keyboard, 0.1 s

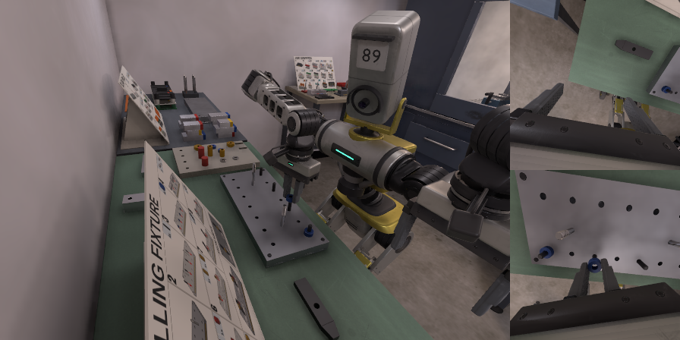R 124 396 557, 0 100 0, -68 0 74, 23. L 285 294 245, 0 100 0, -47 0 88, 110. Base. Camera 449, 3 50 87, 100 -6 0

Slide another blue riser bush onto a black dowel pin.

R> f4 x13
